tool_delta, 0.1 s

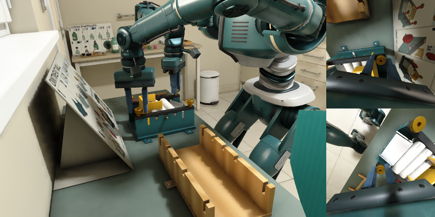R 31 280 850, 1 100 -1, -38 0 -93, 24. L -92 279 680, 0 100 0, -100 0 4, 33. Base. Camera 384, -2 38 92, 100 6 0

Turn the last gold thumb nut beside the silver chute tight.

R499501499500499533477 L501500500500500499500 B500500500
